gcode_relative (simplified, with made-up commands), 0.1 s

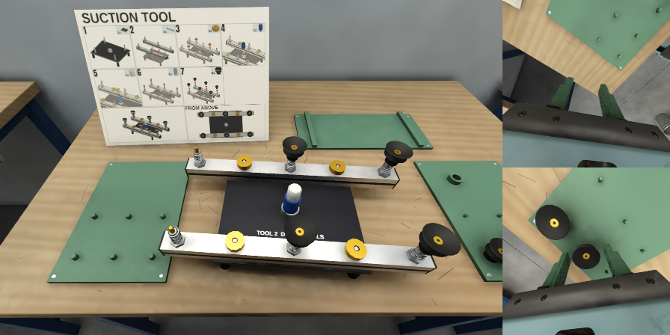R 348 -496 883, 0 0 -100, 90 -44 0, 61. L 418 389 1017, 0 0 -100, -93 -37 0, 46. Base. Head 0 50. Camera 200 0 1281, 65 0 -76, 0 -100 0

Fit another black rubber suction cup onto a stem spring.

T1 G91 G1 X0.0 Y0.0 Z0.0 A0.0 B0.0 C0.0 S35.7
